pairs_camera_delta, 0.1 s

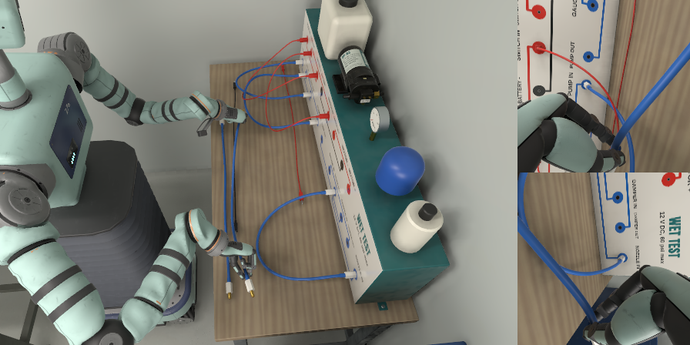R -29 260 914, 19 91 36, 96 -24 11, 1, tips 12 28 105, 14 45 106, 6 38 53. L -63 -178 1215, 10 0 100, -99 -6 10, 1, tips 14 -28 105, 17 -46 106, 6 -38 53. Base. Camera 1011, 0 -57 -82

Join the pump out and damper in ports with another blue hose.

R: position x=-1 y=-29 z=-15 rotation rx=+0.0 ry=-4.9 rz=-6.1 grip=-1 thumb thumb_x=+2 thumb_y=+18 thumb_z=-6 index index_x=+3 index_y=-16 index_z=-6 middle middle_x=+0 middle_y=+0 middle_z=+0 | L: position x=+1 y=-4 z=-32 rotation rx=+0.0 ry=+3.8 rz=+6.5 grip=-1 thumb thumb_x=+0 thumb_y=-15 thumb_z=-5 index index_x=+0 index_y=+15 index_z=-6 middle middle_x=+0 middle_y=+1 middle_z=+1 | base forward=+0 left=+0 turn_left=+0.0
